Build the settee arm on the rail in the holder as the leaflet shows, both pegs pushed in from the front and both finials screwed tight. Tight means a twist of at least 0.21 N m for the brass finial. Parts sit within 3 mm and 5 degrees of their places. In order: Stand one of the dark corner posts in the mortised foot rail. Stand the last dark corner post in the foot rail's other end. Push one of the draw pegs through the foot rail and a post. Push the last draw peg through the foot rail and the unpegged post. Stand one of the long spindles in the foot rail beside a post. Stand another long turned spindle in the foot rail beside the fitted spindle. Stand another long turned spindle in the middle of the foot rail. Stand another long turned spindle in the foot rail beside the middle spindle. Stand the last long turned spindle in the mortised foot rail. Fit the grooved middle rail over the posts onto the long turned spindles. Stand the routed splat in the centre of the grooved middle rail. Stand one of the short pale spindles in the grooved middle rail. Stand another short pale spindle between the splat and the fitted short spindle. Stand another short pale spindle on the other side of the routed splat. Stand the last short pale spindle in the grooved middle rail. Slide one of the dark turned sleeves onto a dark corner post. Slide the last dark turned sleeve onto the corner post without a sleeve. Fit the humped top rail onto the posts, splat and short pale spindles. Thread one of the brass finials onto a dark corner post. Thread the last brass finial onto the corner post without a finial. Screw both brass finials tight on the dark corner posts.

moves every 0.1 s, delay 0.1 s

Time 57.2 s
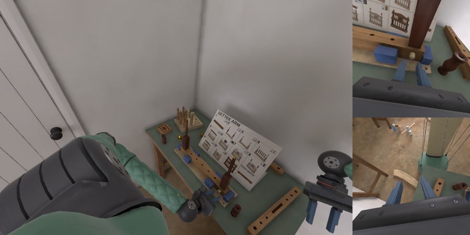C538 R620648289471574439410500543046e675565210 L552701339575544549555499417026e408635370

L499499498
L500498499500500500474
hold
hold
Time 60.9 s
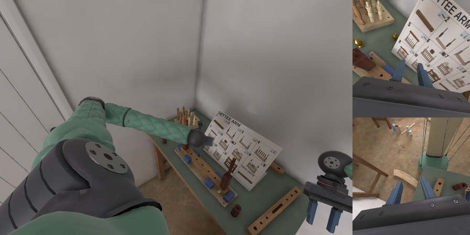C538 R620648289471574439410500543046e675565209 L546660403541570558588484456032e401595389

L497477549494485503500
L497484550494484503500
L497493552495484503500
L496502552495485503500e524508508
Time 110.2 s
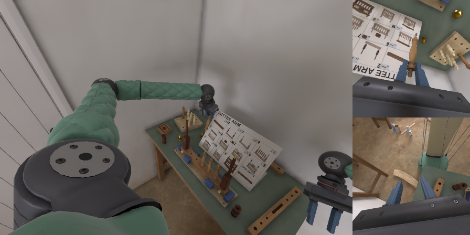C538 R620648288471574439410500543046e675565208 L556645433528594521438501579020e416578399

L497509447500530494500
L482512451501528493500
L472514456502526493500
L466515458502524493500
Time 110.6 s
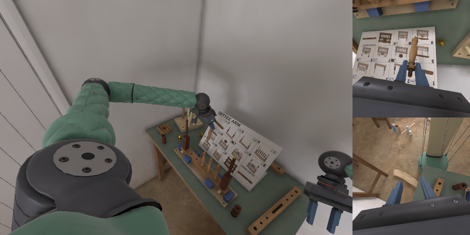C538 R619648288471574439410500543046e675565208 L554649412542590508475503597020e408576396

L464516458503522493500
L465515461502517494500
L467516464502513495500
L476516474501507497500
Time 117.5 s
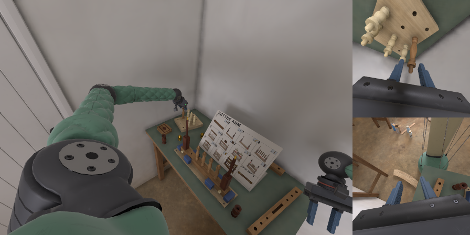C538 R620649288471574439410500543046e675565208 L517676504530585543418500558038e414584396

hold
hold
L499497499500500500462
hold
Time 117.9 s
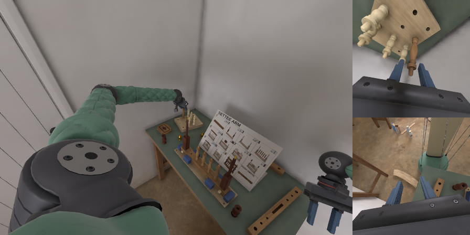C538 R620648288471574439410500543046e675565208 L517677505531585544418500558038e415584397

hold
L500498498
hold
hold
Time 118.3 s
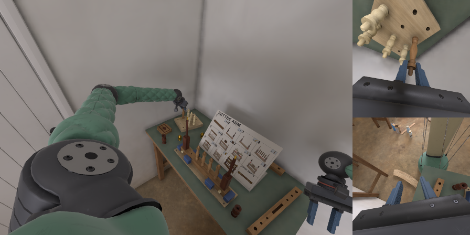C538 R620648288471574439410500543046e675565208 L517677505531585543418500558021e415584397

L500497498
L500492498
L500486499
L499479498
L500473497
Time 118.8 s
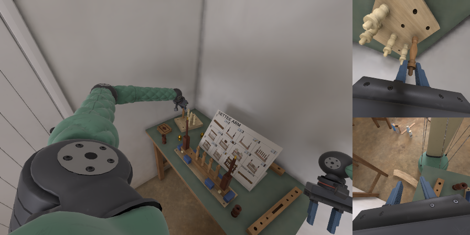C538 R620648288471574439410500543046e675565208 L517674505530585544418500558020e414583397

L500463495
L501456491500499500500
L501449486500495500500
L504449479499492500500
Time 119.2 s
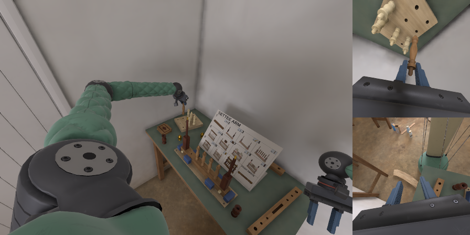C538 R620648288471574439410500543046e675565208 L517661503530585544418500557020e409578396

L508459468498490501500e498489501
L513472457498489501500e500493501
L516486449499488501500e502499501
L518496446499488500500e505503502
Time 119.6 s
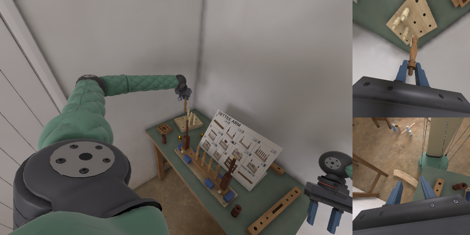C538 R620648288471574439410500543046e675565208 L520644491523586546411500545020e404572395

L518499445499489500500
L518499445499489500500
L518499444499489501500
L518499445499489501500
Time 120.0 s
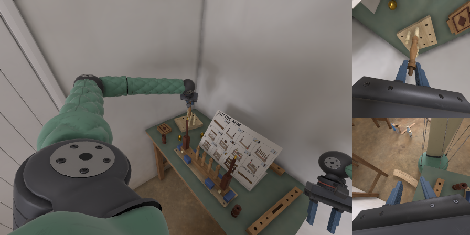C538 R620648288471574439410500543046e675565208 L528643466514586549404500528020e404572395

L518500445500489500500
L518500445500489500500e522511508
L517500446500489500500e523512508
L515501445500489500500e525513508
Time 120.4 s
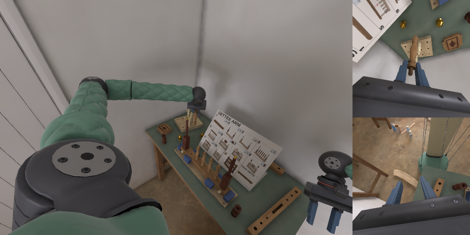C538 R620648288471574439410500543046e675565208 L535643444506586551401500512020e409576397

L507506444500489501500
L498511445501488501500
L487517448501488500500
L478521453502489500500
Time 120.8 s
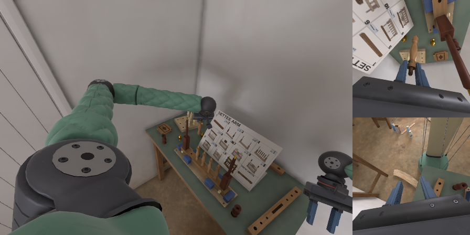C538 R619649288471574439410500543046e674565209 L537647421497585552400500495020e413581397

L473523458501492500500
L474523463500494500500e495507496
L481522474500496500500e499506498
L490519485
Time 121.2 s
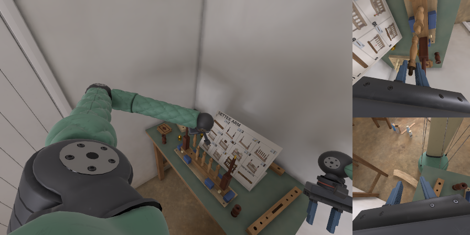C538 R620648289471574439410500543046e675565209 L527656407492585552401500485020e409583396

L497515493
L499509497
L500504499
hold
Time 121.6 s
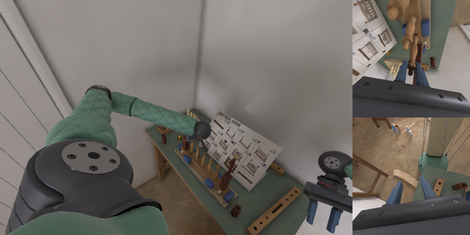C538 R620648289471574439410500543046e675565209 L525663403491585552401500483020e409585395

hold
hold
L500502499
L500506500501500500500
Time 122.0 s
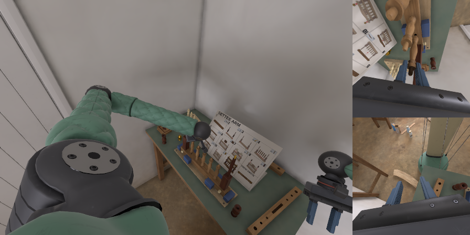C538 R620648289471574439410500543046e675565209 L525664403491585552401500483020e409585395

L499509500
L499510499
L499511499
L500510499
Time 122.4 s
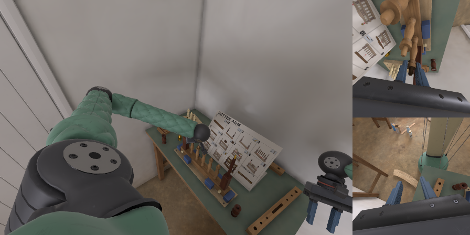C538 R620648289471574439410500543046e675565209 L525668403491584553401500483020e410586395

L500506498
L500501498
hold
hold
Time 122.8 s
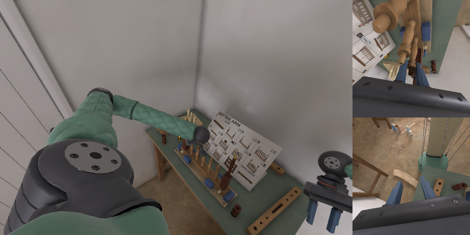C538 R620648289471574439410500543046e675565209 L525671404491584553401501483020e410588395

L500500498499500500511
hold
hold
hold
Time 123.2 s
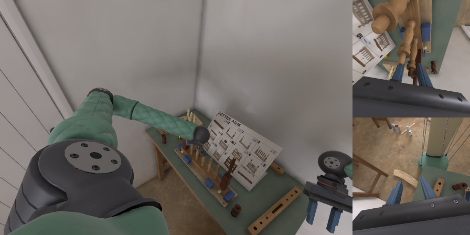C538 R620648289471574439410500543046e675565209 L525671403491585553401500483031e410588395

R500503502501501499510 L500495497
R501511508502502497500 L501490494
R502522517506506492500 L502483490
R504532526512511485500e496509514 L502476486
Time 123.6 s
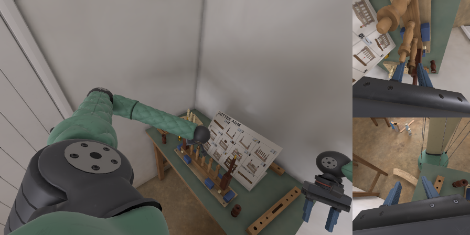C538 R620652291472576441411502545056e674566210 L525669402491585553401501483031e410587395

R505539532517516481500e497508510 L503468491
R506541534520519480500e497511508 L505461502499500500500
R506539534521520481500e497514506 L506458513498500500500
R506539535522521483500e496518507 L507456522496500499500
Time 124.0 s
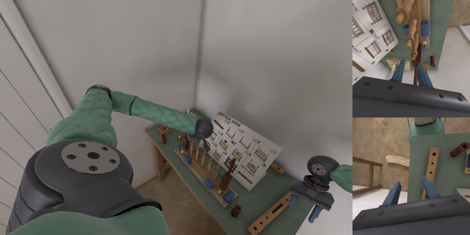C538 R623671307486595471429511569056e673571214 L527653402492585551401500483031e409582396

R505538534521520486500 L507456527495500499500
R505536532519518488500 L507456528494500499500e503484504
R504530524515514492500 L507456528494500499500
R503521512509507496500 L506456527494500499500
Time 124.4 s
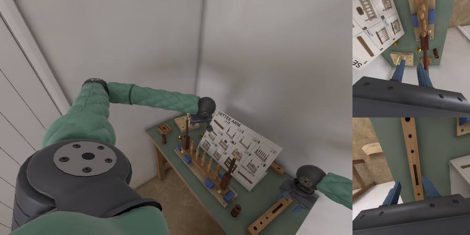C538 R625686320499600497450502586056e672579215 L530636414493590544401501483031e408575396

R501514502 L507455527494500499500
L507455527495500499500
L507455527495500499500
L507455527494500499500
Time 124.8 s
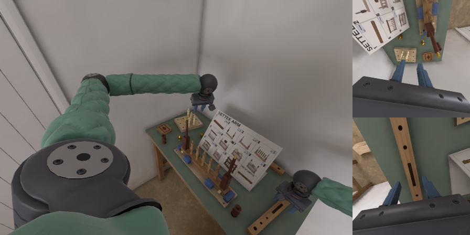C538 R625690321500600500451500587056e671581215 L533618426494593536401500483031e410571398

L507455528494500500500e520492509
L507457527495500500500
L507457526496500499500
L506460523496500499500
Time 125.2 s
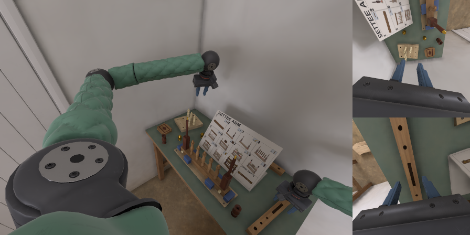C538 R625690321500600500451500587056e671581215 L536602437495596529401500483031e414567400

L504469518
L503477512
L502488505
L500494501
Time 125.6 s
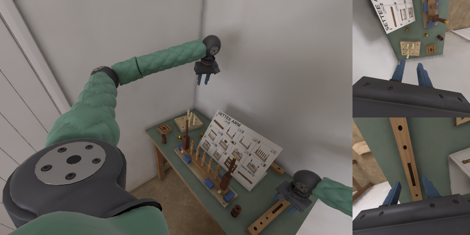C538 R625690321500600500451500587056e671581215 L538590444496597526401500483031e419565401

hold
hold
R500499499
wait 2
R499498500
hold
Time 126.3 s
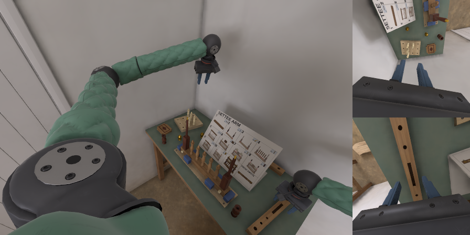C538 R625690321500600500451500587056e671581215 L538590444495596526401500483031e420565402

hold
hold
R499508499
R498518500e494512512
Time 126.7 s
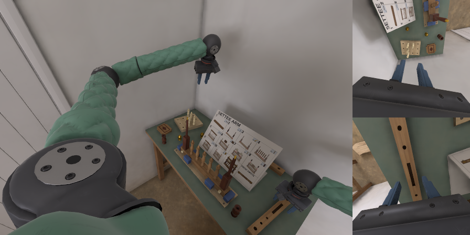C538 R625690321500600500451500587056e671582215 L538590444495596526401500483031e420565402

R498528500e492517515
R500529500
R500526497
R500517498500500500460 L500497498
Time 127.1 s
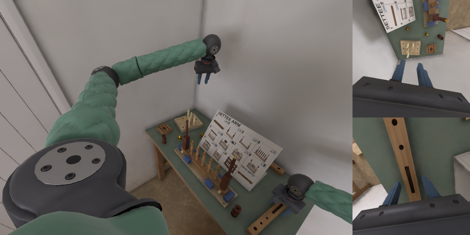C538 R624700321500600500451500587056e669587218 L538590444495596526401500483031e420565402

R499507499500500500460
R499501499500500499460
R500498499500500499464
R500497499
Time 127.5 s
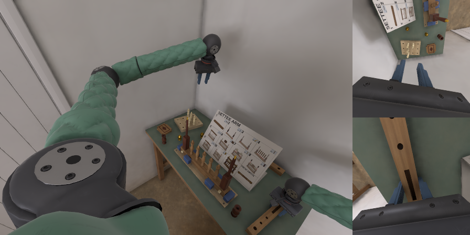C538 R624705321500600500451500587036e668590218 L538590444495596526401500483031e419565402

R500492499501500500500
R500485499
R500477499e502489503
R500470499
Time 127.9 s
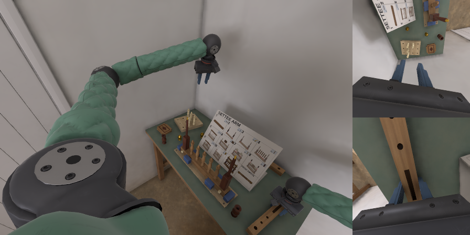C538 R624703321500600500451500587036e668589217 L538590444495596526401500483031e419565401

R500461501500499500500
R500454503500498500500
R500447505500495500500e504473504
R500442507500491500500e503470507
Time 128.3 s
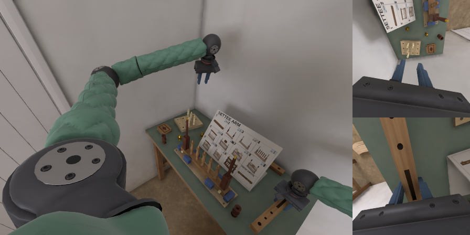C538 R624688322500600500450500587036e671581216 L538590444495596526401500483031e419565402

R500441507499487500500e502469508
R499441507500484500500e501470508
R500441508500483500500e501470506
R500441507500482500500e500472506
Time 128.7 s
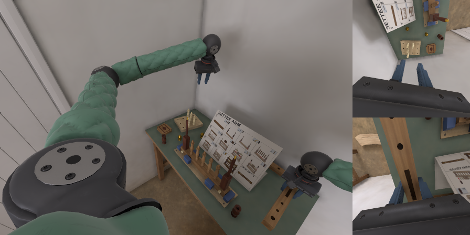C538 R624664326500600500435500576036e673566216 L538590444495596526401500483031e419565402

R500442507500482500500e499473507
R500442507500482500500e498472507 Le507503502
R497442508500482500500e497471509
R493443510500481500500
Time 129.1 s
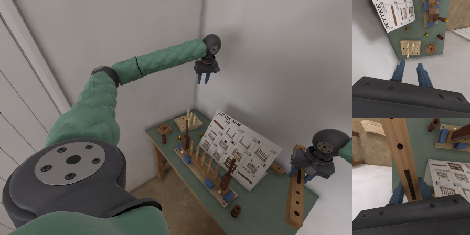C538 R624640329500600500417500556036e673553216 L538590444495596526401500483031e419565402

R482450515500479500500
R471460521500478500500
R460475525500478500500e485491543
R454486527500480500500e482496548
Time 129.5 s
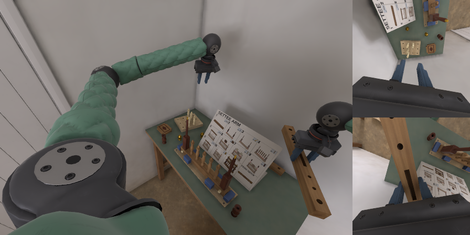C538 R617620336500600500404500529036e671543223 L537589444495596526401500483031e419565402

R450494527501481500500e479502551
R451497525501482500500e479505547
R449497525501482500500e476506549
R450497525500483500500e473507550
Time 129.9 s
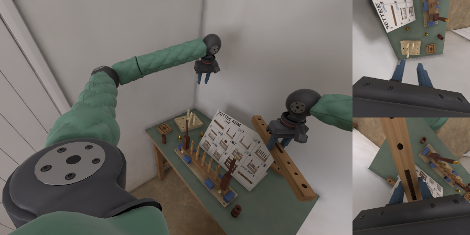C538 R595617349500600500400500497036e661541245 L538590444495596526401500483031e420565401

R449498526500482500500e471507549
R450498526501482500500e469506547
R449498527501482500500e467507546
R450497527500483500500e465506545
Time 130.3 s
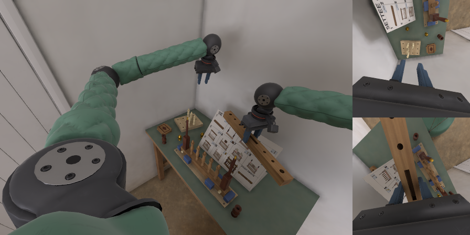C538 R574617361500600500405500470036e649542264 L538590444495596526401500483031e420565401

R450497526500483500500e463508544
R450497526501485500500e462510542
R451498525501488500500e460508540
R456499522501492500500e461507536
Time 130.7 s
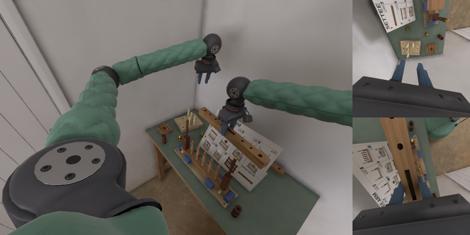C538 R555617371500600500413500451036e638543277 L538590444495596526401500483031e420565401

R468504515500495500500
R480508509
R492509503
R498507499
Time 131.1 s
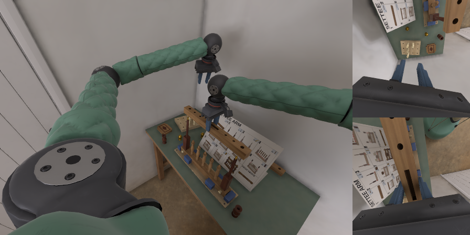C538 R541620379501600499417500444036e627546287 L539590443495596526401500483031e422565401

R501503498
hold
hold
hold
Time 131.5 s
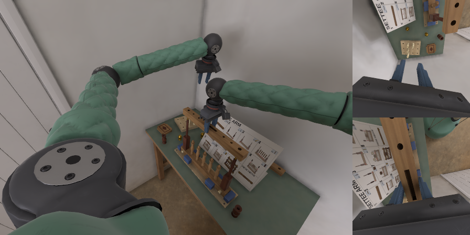C538 R541622379500600500417500444036e626547288 L538589443495596526401500483031e421565401

hold
hold
R500497497
hold
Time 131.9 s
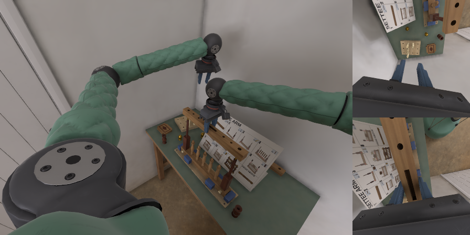C538 R541622379500600500417500444036e627547288 L538590443495596526401500483031e421565401

R500497497
R500497498
hold
hold
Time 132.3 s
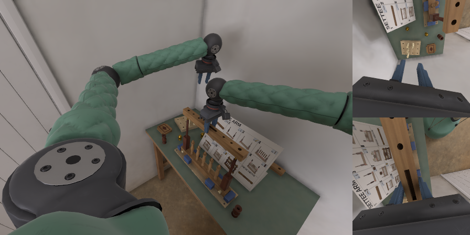C538 R541622379500600500417500444036e627547288 L538589443495596526401500483031e421565401

R499502498501499500500
R499508498
R499513498
R499515499
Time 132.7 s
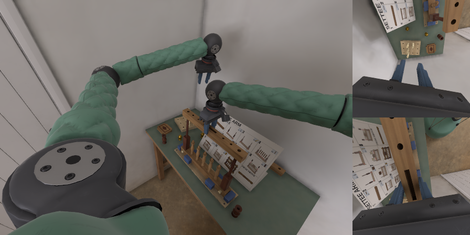C538 R541624379500600500418500443036e627548288 L538589443495596526401500483031e421565401

R500514499e493510506
R500511498e494509505
R500505498
hold
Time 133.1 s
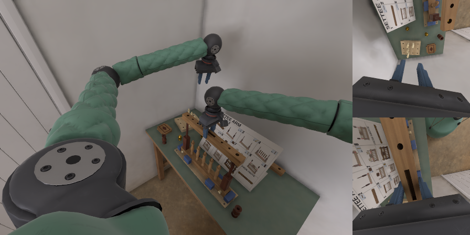C538 R540631379500600500418500443036e626552288 L538590443495596526401500483031e421565401

hold
hold
R500507498
R500518498
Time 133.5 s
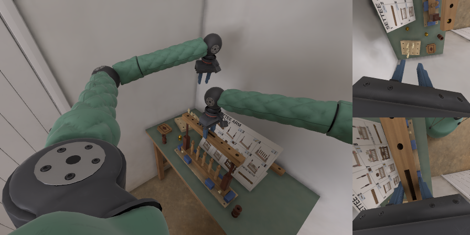C538 R540632379500600500418501443036e626552288 L538590443495596526401500483031e421565401

R500529499
R500534499e491525506
R500537498e491524506
R499536498e490525506
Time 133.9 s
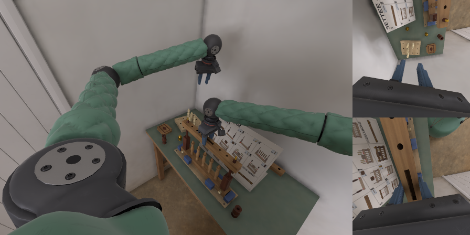C538 R540646379500600500418500443036e625561289 L538591443495596526401500483031e421566401

R499535498e491526505
R500525499
R500520498
R499514498
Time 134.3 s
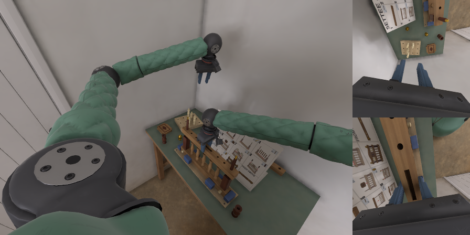C538 R540659379500600500418500443036e624566290 L538589443495596526401500483031e421565401

R500510498
R500508498
R500504499
hold
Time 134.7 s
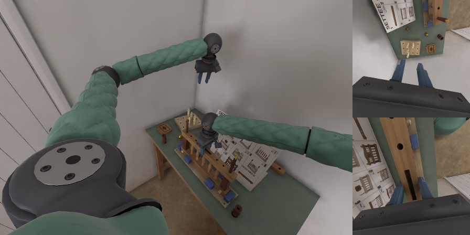C538 R540663379500600500418500443036e623570290 L538589443495596526401500483031e421565401

hold
hold
R500502498500500500514
hold
hold
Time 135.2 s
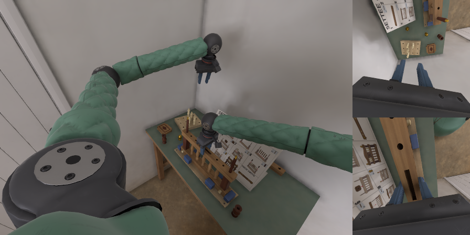C538 R540664379500600500418500443042e623570290 L538589444495596526401500483031e421565401

hold
hold
hold
R500495498 L498502499500499500540
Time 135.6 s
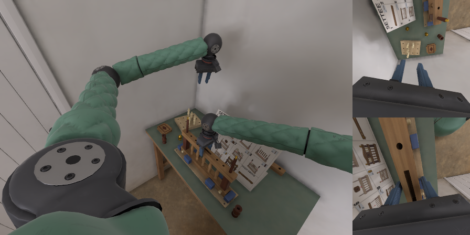C538 R540664379500600500418500443050e623571290 L538589443495596526401500483031e421565401

R500491499 L495510503500499500540e501501500
R500485499 L490521508499495500540
R501478499 L484533513497489500539
R511476500 L480541515496482501500
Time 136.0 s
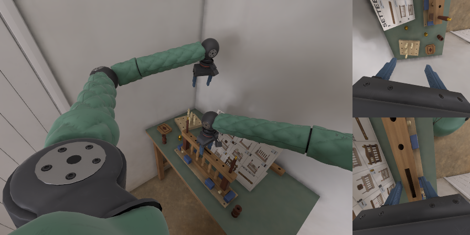C538 R541659379500600500418500443050e624568290 L534599447493597524403499475095e418567400

R528478504e509491494 L480543516495477502500
R543481505e515492489 L481543515495473502500
R553486503e519494485 L481542514495471503500
R554491494e523498480 L480542514496471504500
